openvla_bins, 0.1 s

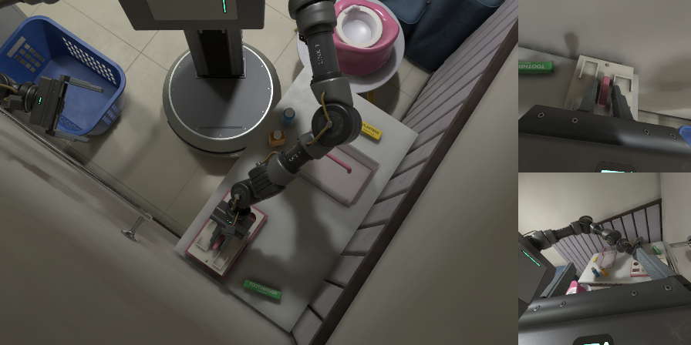R -388 -134 1050, 96 26 9, -26 96 1, 110. L -118 203 1340, -43 72 55, -82 -56 9, 26. Base. Camera 1445, 1 -17 -99

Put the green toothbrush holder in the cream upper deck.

128 128 128 128 128 128 255 128 127 126 128 128 128 61 128 128 128
